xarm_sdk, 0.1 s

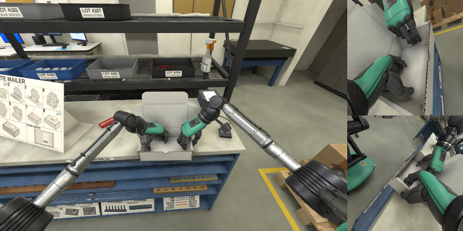R 473 -143 237, 0 -5 -100, -6 100 -5, 17, tips 15 40 123, 24 73 125, 6 71 124, -10 40 64, -21 39 57. L 514 2 217, 1 0 -100, -48 88 0, 65, tips 15 -6 125, 23 -86 125, 6 -87 125, -10 -40 65, -21 -39 58. Base. Head -8 36. Camera 107 -12 710, 77 -11 -63, -14 -99 1
right.set_servo_cartesian([473.2, -143.3, 236.7, -176.9, 0.1, -176.5])
right.set_gripper_position(150)
right.move_thumb(15.3, 40.4, 123.5)
right.move_index(23.6, 73.4, 125.2)
right.move_middle(6.2, 71.3, 123.8)
right.move_ring(-9.8, 39.9, 63.8)
right.move_little(-21.0, 39.1, 57.3)
left.set_servo_cartesian([513.8, 2.0, 216.9, 179.9, 0.4, -151.2])
left.set_gripper_position(577)
left.move_thumb(14.5, -6.1, 124.6)
left.move_index(23.3, -85.5, 124.9)
left.move_middle(6.2, -87.0, 124.5)
left.move_ring(-9.9, -40.0, 64.5)
left.move_little(-21.4, -39.5, 58.2)
base.move(0.0, 0.0, 0.0)
head.move(-8.1, 36.0)

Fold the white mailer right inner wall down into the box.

right.set_servo_cartesian([474.8, -142.7, 235.2, -176.8, 0.0, -176.4])
right.set_gripper_position(0)
right.move_thumb(20.2, 74.8, 103.8)
right.move_index(21.6, 52.1, 119.5)
right.move_middle(5.5, 56.8, 119.0)
right.move_ring(-9.8, 39.9, 60.8)
right.move_little(-20.3, 39.5, 55.2)
left.set_servo_cartesian([512.8, 4.1, 204.7, 179.9, 0.2, -151.3])
left.set_gripper_position(591)
left.move_thumb(15.5, -6.8, 124.2)
left.move_index(23.6, -87.2, 125.2)
left.move_middle(6.2, -87.8, 124.8)
left.move_ring(-9.9, -40.0, 64.6)
left.move_little(-21.1, -39.5, 58.3)
